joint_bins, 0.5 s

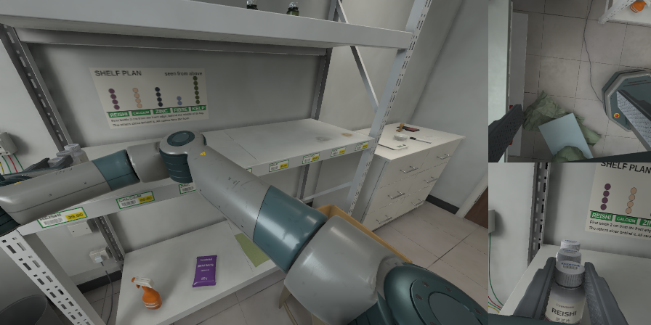R joints 99 -1 -100 81 15 -95 -81, 831 61 865, 96 -26 -7, -26 -96 0, 37. L joints -18 146 19 48 138 -115 -11, 503 552 1104, 0 0 -100, 0 -100 0, 128. Torso joints 603. Base. Head -40 28. Camera 125 -56 1107, 68 -57 -46, -64 -77 0

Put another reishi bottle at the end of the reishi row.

128 128 128 129 129 127 128 100 128 128 128 128 128 128 128 255 128 128 128 128 128 128
